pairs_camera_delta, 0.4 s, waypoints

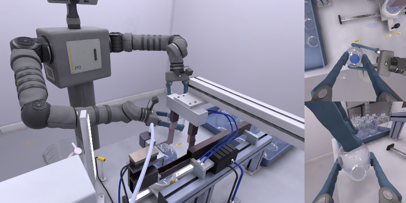R 119 98 908, 91 21 37, 25 45 -86, 89. L 118 23 866, 4 99 15, -96 8 -25, 44. Camera 564, 5 -89 -45

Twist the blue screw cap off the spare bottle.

R: position x=+0 y=+2 z=+0 rotation rx=-0.3 ry=+0.0 rz=+0.3 grip=-8 | L: position x=-2 y=+1 z=-2 rotation rx=-29.6 ry=+24.0 rz=+12.1
